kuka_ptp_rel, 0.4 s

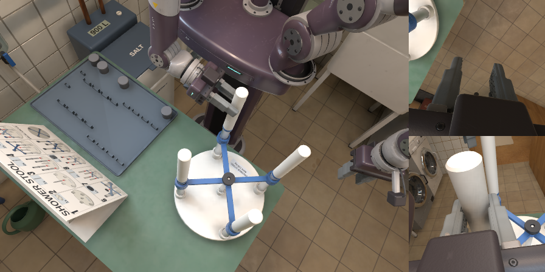R joints -29 4 67 103 -69 -74 6, 242 140 378, -11 96 -25, 99 11 0, 29. L joints 66 24 4 128 0 24 137, 191 476 335, 0 0 -100, -38 93 0, 36. Torso joints 928. Base. Camera 617 243 968, -39 -18 -90, -60 79 10

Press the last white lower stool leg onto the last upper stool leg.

R: PTP_REL {A1 -0.19, A2 6.23, A3 2.87, A4 -5.19, A5 1.37, A6 -1.08, A7 -3.86}
R: GRIP(0.0)
L: PTP_REL {A1 0.04, A2 0.00, A3 0.01, A4 0.01, A5 0.02, A6 -0.02, A7 -0.06}
